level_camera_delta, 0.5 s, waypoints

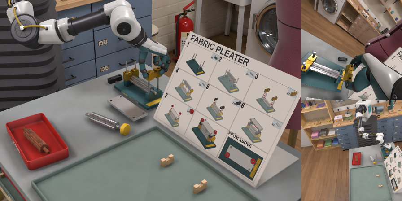R 8 668 1273, 3 100 -4, 88 0 47, 45, tips 14 16 124, 24 81 125, 6 70 124, -10 43 57, -22 42 52. Base. Camera 786, 0 52 85, 100 0 0

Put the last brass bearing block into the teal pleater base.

R500530499500500500485t502508499i499493500m500501500r499500499l500500499 B500500500
